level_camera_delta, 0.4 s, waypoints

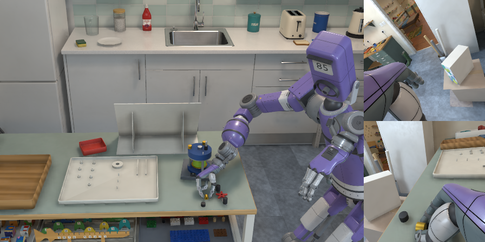R 122 1155 1502, 3 76 -64, -100 0 -4, 6, tips 16 31 124, 16 59 125, 7 44 69, -10 41 61. L 413 772 1051, 0 100 0, 83 0 56, 96, tips 15 12 123, 21 -106 124, 4 -106 125, -13 -107 122. Base. Camera 1169, 1 47 88, 100 -2 0

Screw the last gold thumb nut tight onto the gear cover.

R500483500500500500494t500504499i500496499m500500500r500500500 L500500500 B500500500
